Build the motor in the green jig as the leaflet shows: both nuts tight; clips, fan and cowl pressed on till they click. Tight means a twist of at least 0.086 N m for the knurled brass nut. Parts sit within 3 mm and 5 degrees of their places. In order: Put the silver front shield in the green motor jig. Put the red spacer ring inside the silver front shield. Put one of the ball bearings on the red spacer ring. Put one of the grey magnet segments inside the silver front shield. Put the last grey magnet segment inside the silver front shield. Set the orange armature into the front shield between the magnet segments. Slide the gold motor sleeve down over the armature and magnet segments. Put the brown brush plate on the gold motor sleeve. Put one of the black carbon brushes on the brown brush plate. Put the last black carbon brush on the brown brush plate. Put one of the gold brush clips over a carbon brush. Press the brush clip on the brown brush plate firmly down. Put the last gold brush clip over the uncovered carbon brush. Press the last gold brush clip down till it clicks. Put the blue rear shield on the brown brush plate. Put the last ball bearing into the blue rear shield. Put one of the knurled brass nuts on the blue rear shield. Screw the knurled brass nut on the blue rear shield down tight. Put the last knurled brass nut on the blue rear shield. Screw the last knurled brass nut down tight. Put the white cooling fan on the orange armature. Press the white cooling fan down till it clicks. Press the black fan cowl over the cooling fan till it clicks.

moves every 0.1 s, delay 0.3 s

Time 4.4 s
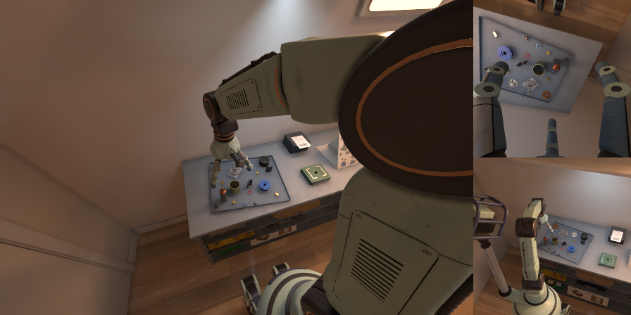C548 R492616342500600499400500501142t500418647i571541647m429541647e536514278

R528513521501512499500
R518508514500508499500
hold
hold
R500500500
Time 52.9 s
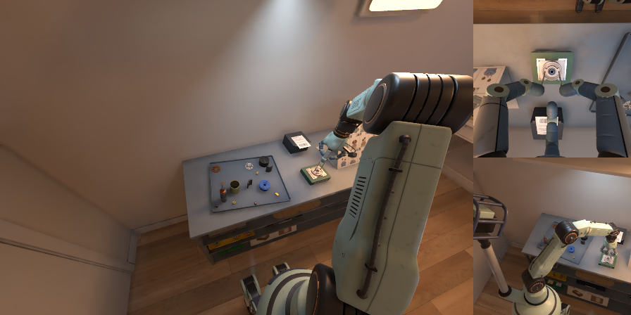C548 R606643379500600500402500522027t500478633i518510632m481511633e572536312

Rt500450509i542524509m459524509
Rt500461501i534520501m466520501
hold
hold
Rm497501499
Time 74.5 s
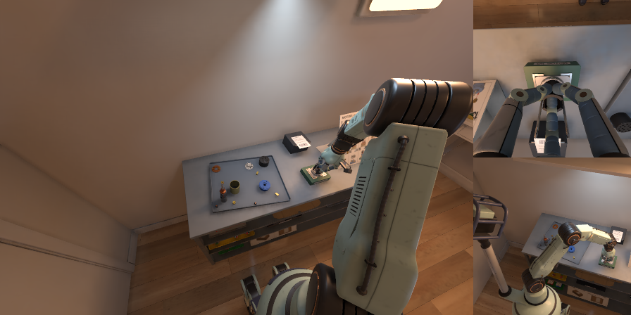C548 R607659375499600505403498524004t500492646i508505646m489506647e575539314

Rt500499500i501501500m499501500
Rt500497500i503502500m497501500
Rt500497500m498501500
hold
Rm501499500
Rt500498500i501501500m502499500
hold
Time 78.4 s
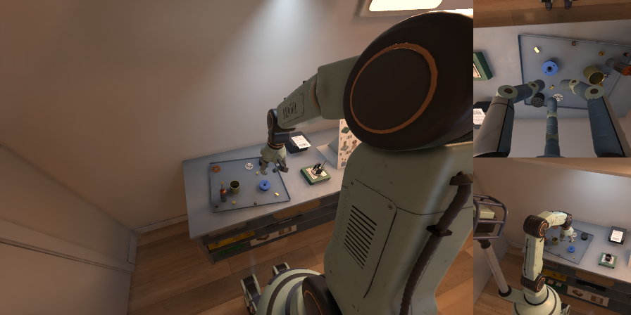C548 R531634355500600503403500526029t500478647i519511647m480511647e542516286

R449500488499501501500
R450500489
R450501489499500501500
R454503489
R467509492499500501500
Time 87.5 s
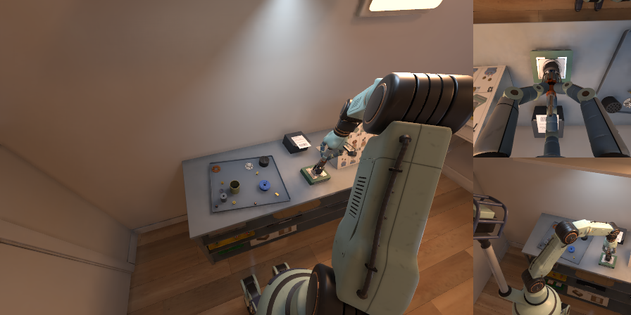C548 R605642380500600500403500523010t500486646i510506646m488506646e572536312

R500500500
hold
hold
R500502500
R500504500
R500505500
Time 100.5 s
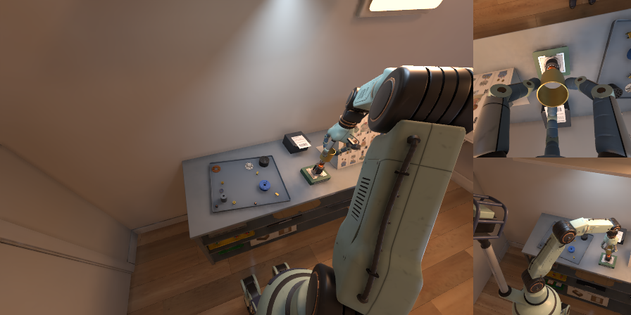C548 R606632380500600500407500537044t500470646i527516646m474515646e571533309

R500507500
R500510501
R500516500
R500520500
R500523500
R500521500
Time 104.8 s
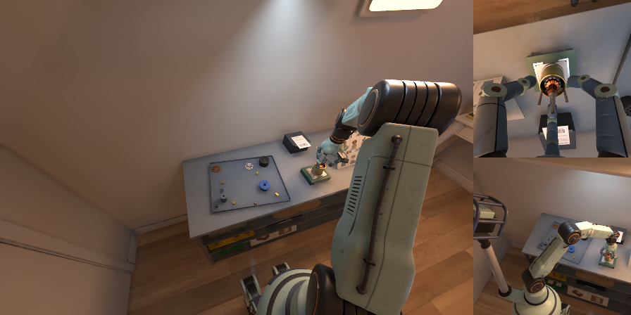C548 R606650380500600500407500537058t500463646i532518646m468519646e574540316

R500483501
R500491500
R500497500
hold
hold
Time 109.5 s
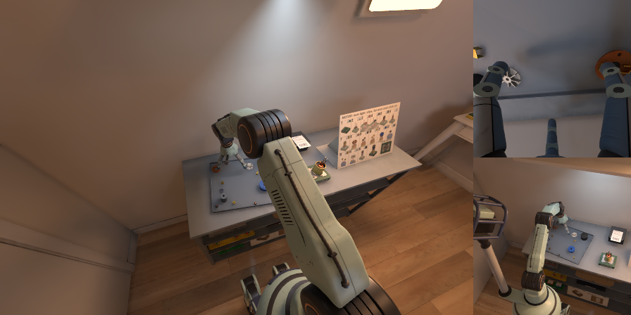C548 R494670396516598509417508556142t500418646i574547644m429541647e516561325

R500484500i499500500
R500490500
R500497500
hold
hold
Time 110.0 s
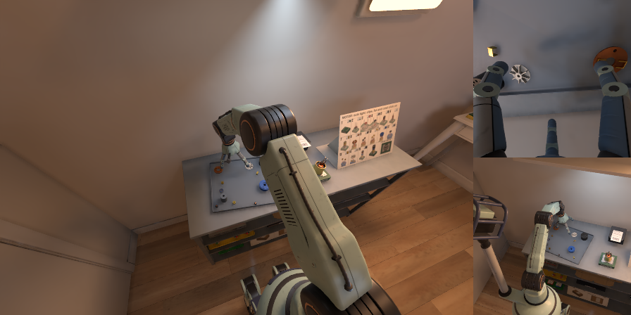C548 R496665396518598509417510556142t500418646i570539648m429541647e517557323

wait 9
R494500498499495501500t500506500i495497500m505497500
R487500495498487502500t500512500i490494500m511494500
R478500492497479504500t500512500i490495500
R472500491496473505500t500509500i491495500m509495500
R469500490495469506500t500506500i491495500m509495500
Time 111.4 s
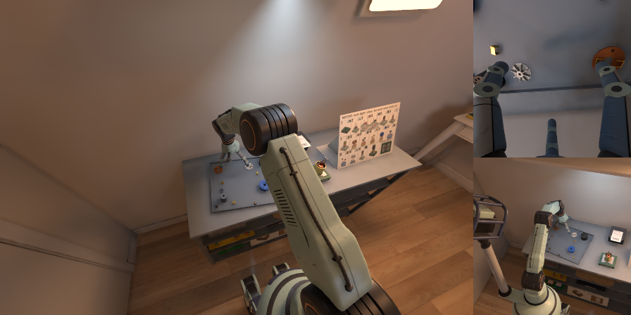C548 R495664395518598509416510553142t500419647i570540647m430540647e517557323

R469502489494468505500t500505500i491495500m510495500
R470506490493468505500t500505500i491495500m509495500
R473511492493471504500t500507500i491495500m509494500
R484517495495481502500t500508500i491495500m510494500
R495519498498492501500t500508500i490494500m510494500
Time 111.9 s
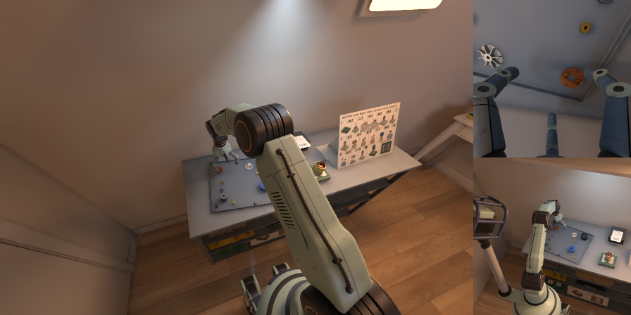C548 R480665390505600507400505505110t500435647i554531647m446531647e513556321

R500513500t500508500i490494497m510494496
R501504500t500508500i490494493m510494492
R501500500500500500500t500508500i491495491m505497495
Rt500510496i496498494m504498494
Rt500512492i498499497
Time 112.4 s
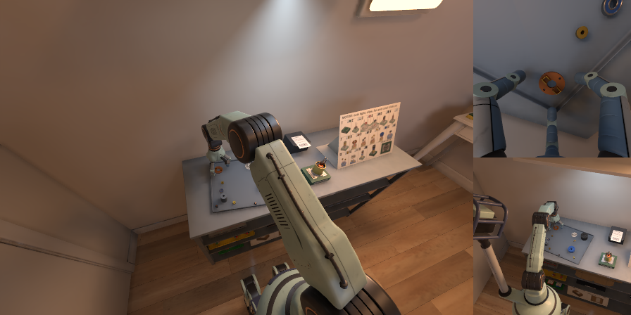C548 R473672387500600500403500475081t500446647i540523646m461522646e510563323

Rt500508496i497498498m504498497
Rt500509501i489493495m512493495
Rt500502498i500500499m500500499
Rt500503497i497499499m503498499
Rt500498496i505503501m494503501
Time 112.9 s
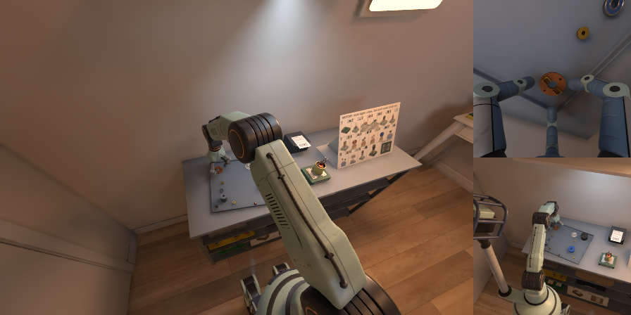C548 R473672387500600500403500475057t500462641i531518638m469518638e510563323

Rt500499497i504502501m496502501
hold
hold
Ri501501501
hold
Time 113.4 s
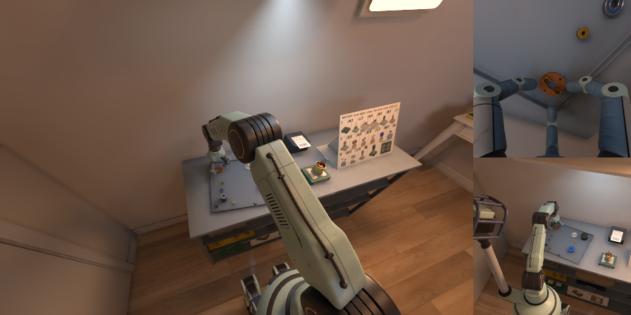C548 R473672387500600500403500475052t500465638i529517636m471517636e510563323

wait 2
R500508500
R500516500
R500517500
R500512500
R500506500
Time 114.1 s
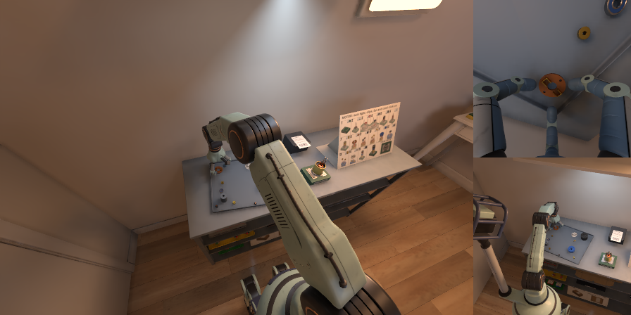C548 R473675387500600500403500475055t500465637i531518637m469517637e510564324

hold
Rt500499500
hold
Rt500502499i495497496m504498496
R500503500t500505496
R500503500m504498496
R500503500i497498499m504498499
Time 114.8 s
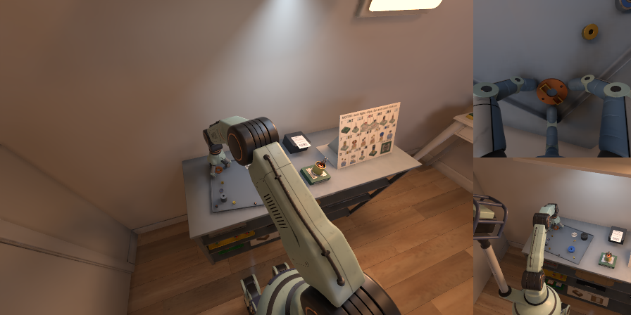C548 R473678387500600500403500475055t500464637i531518637m469517637e509567325

Ri497498499
Ri499500500m501500500
Rt500501501i495497497m505497497
hold
R500501500t500502500i494497498m505497498
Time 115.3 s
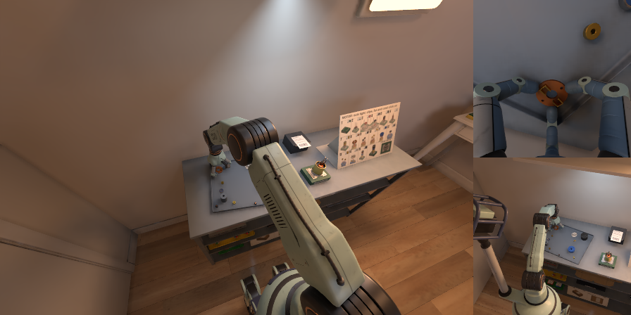C548 R473679387500600500403500475045t500469633i526515633m474515633e509567325

Rt500503499i495498499
R500501500
R500496500
R500491500
R500488500i495497498m505497498
R500488500t500503499m506497498
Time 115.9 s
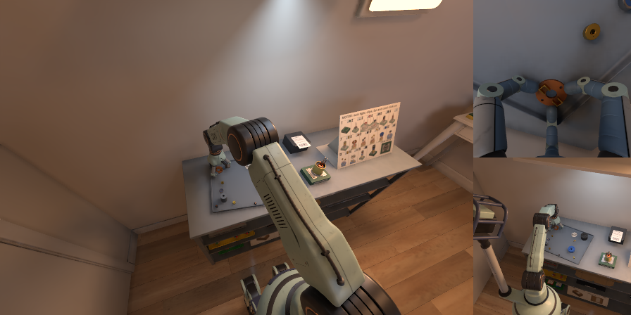C548 R473679387500600500403500475043t500469633i525514632m475514632e509567325

R500493500t500504498i494496497m506496497
R500497500t500505498i493496497m507496497
Rt500506497m508495496
Ri492495496
R500499500t500507497i491495496m509494496
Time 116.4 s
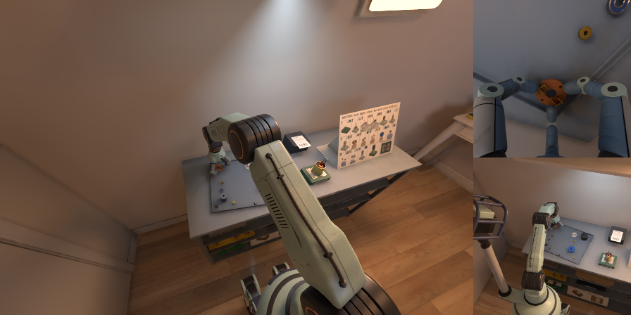C548 R473674387500600500403500475043t500469634i525514633m475514632e510564324

R501490500500502500500i490494495m510494495
R502478500500505500500t500508496
R508464500500509500500t500509496i489494494m511493494
R515454499500511500500i488493493m512492493
R524451498500512500500t500510495i487493493
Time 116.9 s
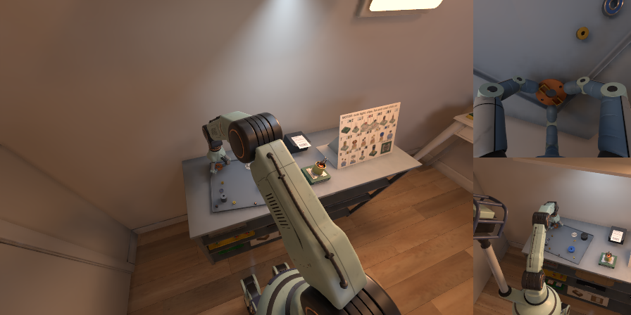C548 R473671387500600500403500477043t500469634i525514633m475514633e511563323

R533456497499513500500t500511495i487492493m513492493
R541465497499513500500t500511494i486492492m514491492
R547472497499513500500
R551479497499512500500
R554484497500512499500
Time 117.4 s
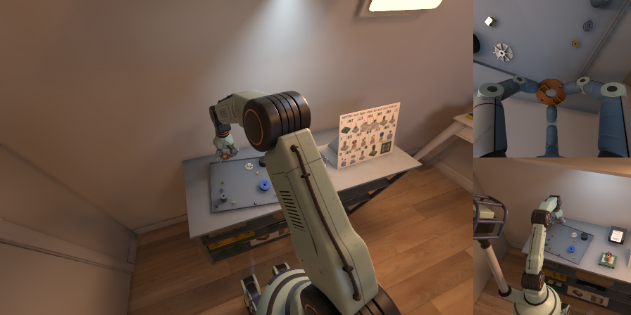C548 R486648386500600500400500499043t500469634i525514633m475514633e519547317

R555489496500513499500
R555493496499513499500
R556496497499513500500
R555498497500512500500
R556499496500512499500
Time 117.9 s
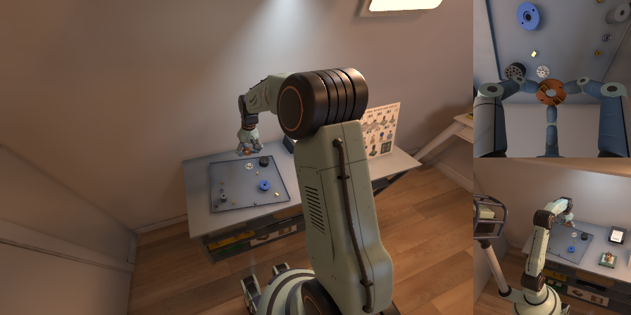C548 R514638385500600500403500523043t500469634i525514633m475514633e533535311

R556500495500513499500
R556500496500513499500
R556500497500512499500
R555500497499512499500
R555500496499513499500
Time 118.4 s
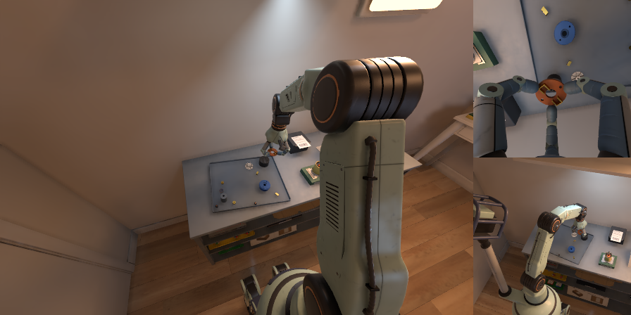C548 R545638383500600500411499546043t500469634i525514633m475514633e545530309

R556500496500513500500
R556500496500513500500
R556500496500513499500
R555500497500512499500i487492493m513490492
R554501497500512499500
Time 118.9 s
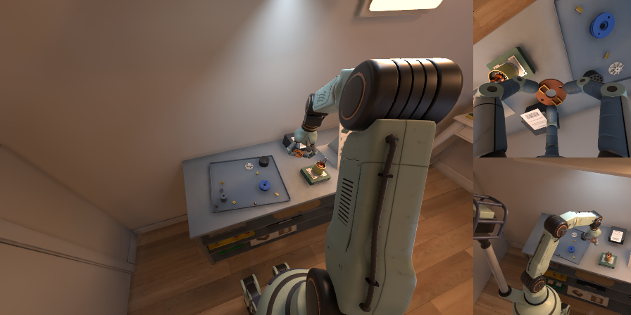C548 R575638382499600500424500565043t500469634i525514633m475514633e557530309

R551504496500512499500
R533512497500508499500
R514518499
R503513501500501499500
hold
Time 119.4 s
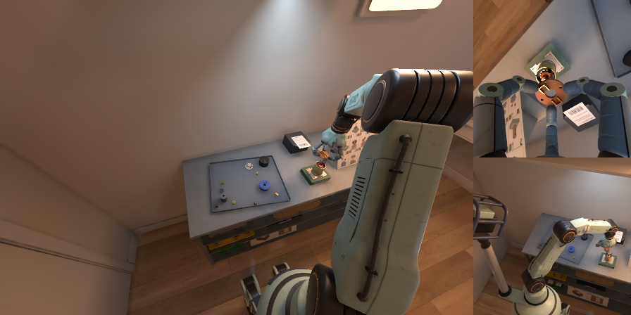C548 R603639380500600500441500580043t500469634i524513633m475514633e570534311

hold
hold
hold
R500501499
R500502499
R500504500i488492494
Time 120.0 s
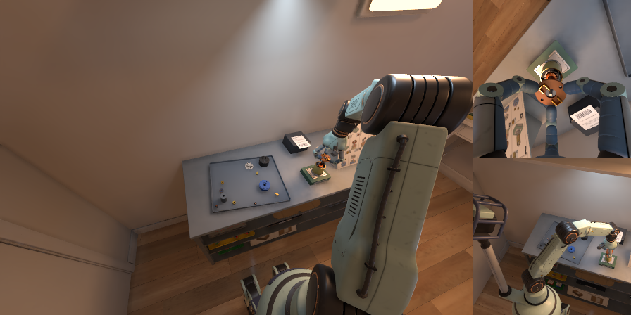C548 R605643381500600500442501581043t500469634i524513633m475513633e572537313

R499505500
R499506500
R500505500
R500504500i489492494m513491493
Rm512491493
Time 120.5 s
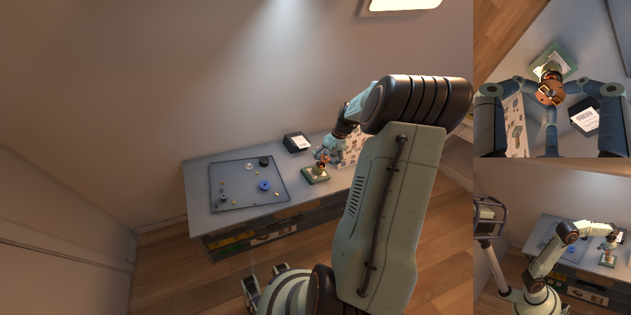C548 R605645380500600500442501581043t500469634i524513633m475514633e572537313

hold
Rt500511494
hold
hold
R500500499
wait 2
R500506499
R500512499
R500514499
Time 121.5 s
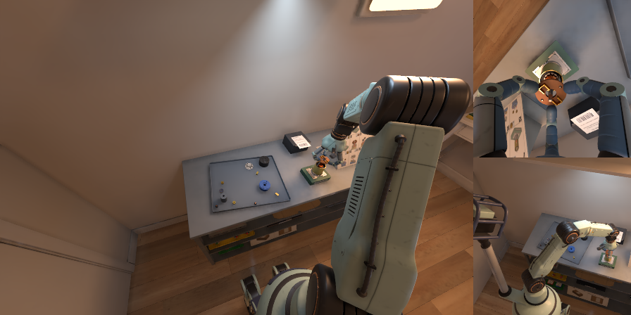C548 R605646380501600500442501581043t500469633i525513633m475514633e572538314

R499514499
R499515500
R500511500
R500509500
R500507499
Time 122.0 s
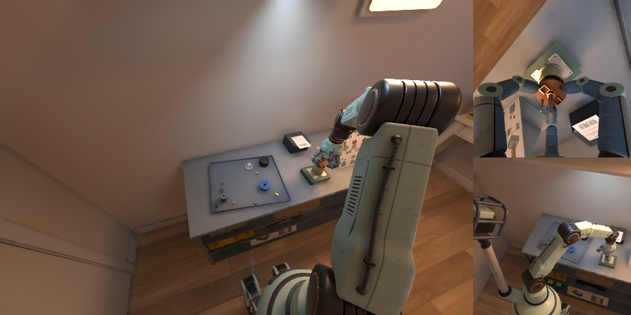C548 R605652380501600499442501581043t500469633i524513634m474514632e573540315

R500504499
Ri489492493m511490494
hold
hold
Rt500506498i494496497m506495497
Rt500501500i500500501m501500500
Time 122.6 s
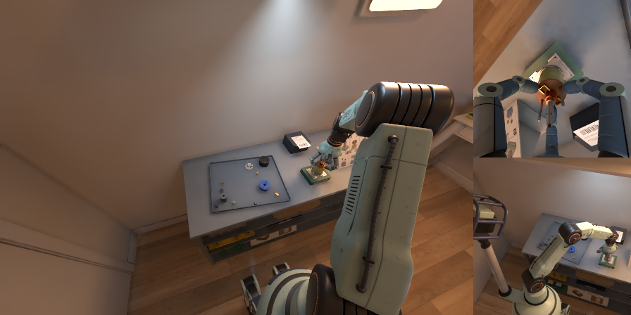C548 R605656380501600500442501581043t500469633i525513634m474514632e574542317

Rt500498503i502501500m498501500
Rt500494507i504502500m496502502
Rt500496505
Rt500500499
Rt500502497i504503503m498501502
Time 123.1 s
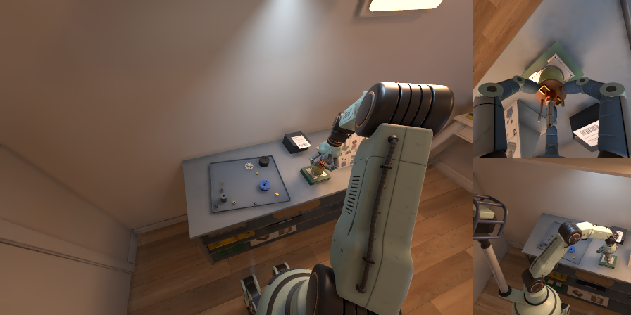C548 R605656380500600500442501581043t500469633i525514633m474514633e574542317

Rt500501498i503502503m499501502
Rt500499500m499501501
Rm500501500
hold
hold
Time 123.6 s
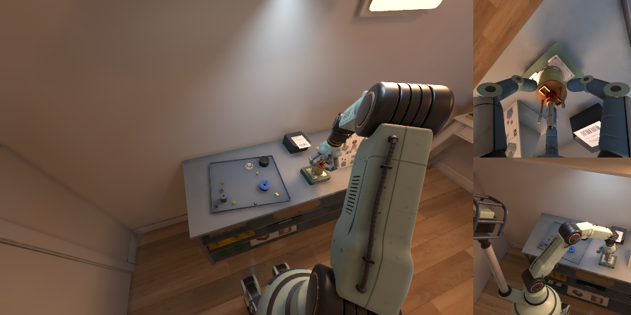C548 R605656380501600500442501581053t500466636i531517636m469516636e574542317

R500499500i499500500
R500497500
R500493500
R500487500
R500478500
R500469500
R500468500
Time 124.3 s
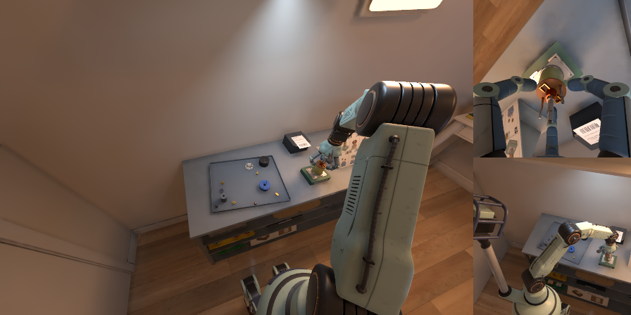C548 R605654380501600500442501581054t500465636i530517636m470517636e573541316

R500475500
R500484500
hold
hold
R499500500
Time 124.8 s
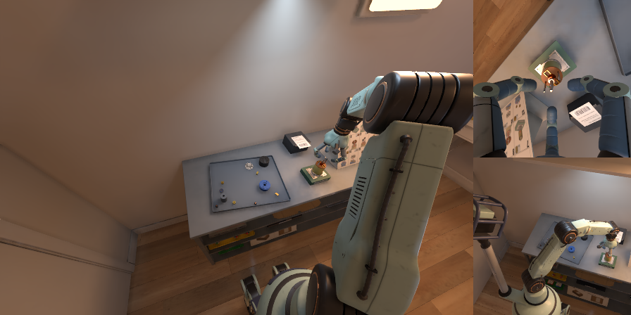C548 R605639380501600500442500581054t500465636i530517636m470517636e571535312

hold
R495500499t500493507i510506510m490506510
R487500496501500500500t500480510i521512510m480512511
R474500492502500501500t500470509i525514508m475515508
R461500488502500502500t500463504i527516503m473516503
R453500486502500502500t500474501
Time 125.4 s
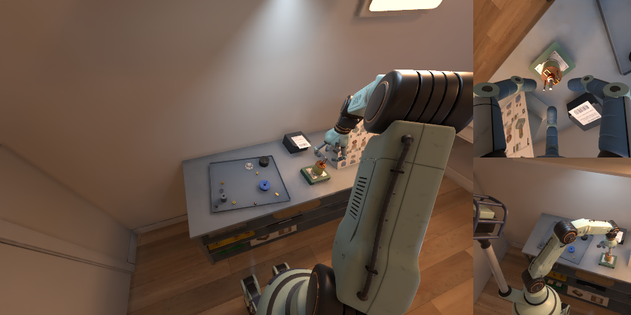C548 R604638380501600500442501581058t500464638i532519639m467519638e571535311

R450500486502500502500i514508499m486508499
R450500486502499502500t500494499i507504499
R450500485502499502500
R450500485502500502500
R449500485502500503500
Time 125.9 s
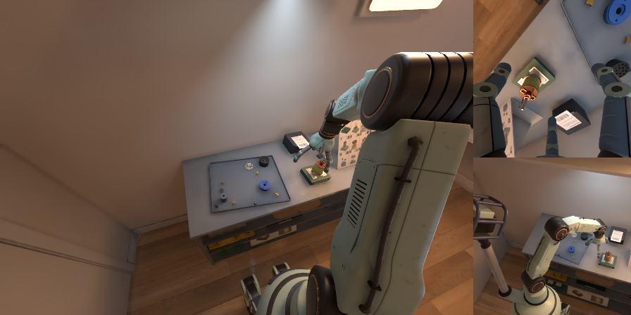C548 R583639374498600504442496581141t500421647i567539647m432539647e561526303

R449500485502500503500
R449500486502500502500
R449500486502499502500
R449501485502499503500
R451505485502500503500
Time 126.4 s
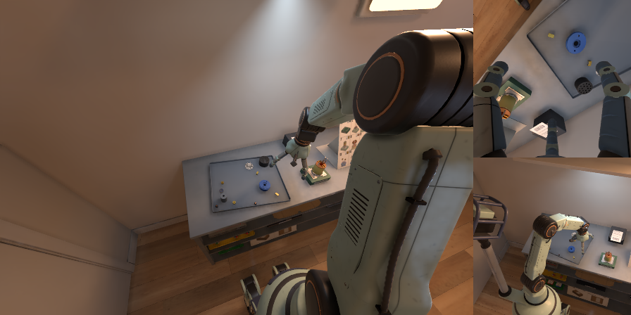C548 R556639365495600508442491581142t500418646i571541647m429541646e551520294

R450509486502500503500
R452515487502499503500
R455523487503499503500
R463532489
R473539492502500502500
